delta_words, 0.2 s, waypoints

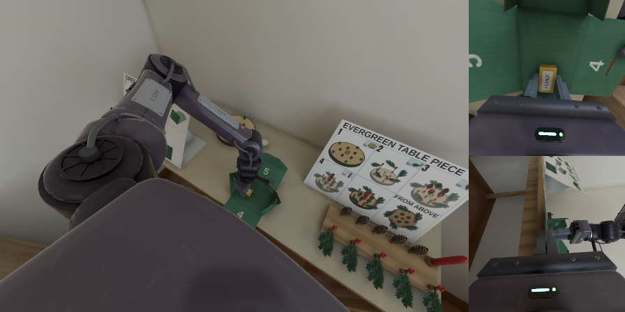R 29 718 168, -38 0 93, 0 -100 0, 1. L 46 702 320, 0 100 0, -54 0 -84, 31. Base. Camera 719, 0 82 58, 100 0 0

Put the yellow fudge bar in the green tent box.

R right 0 close 1 L right 0 open 36 B500500500
